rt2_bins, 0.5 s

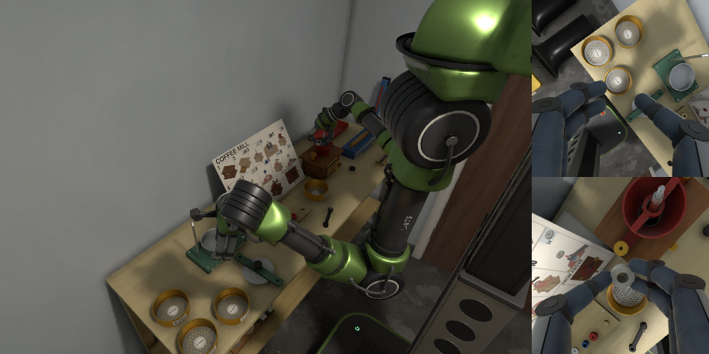R 589 -348 1011, 27 -11 -96, -70 -71 -12, 17, tips 0 -17 145, 12 17 146, -12 17 146. L 401 396 1157, 26 15 -95, 75 -65 10, 30, tips 0 24 146, 12 -23 147, -12 -23 147. Base. Camera -14 707 1765, 51 -59 -62, -76 -65 -1

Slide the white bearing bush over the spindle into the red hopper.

0 137 99 143 140 148 64 252 128 128 128 128 128 128 128 128 128 128 128 128 128 128 128 194 128 128 128 128 128 128 128 128 128 128 128 128
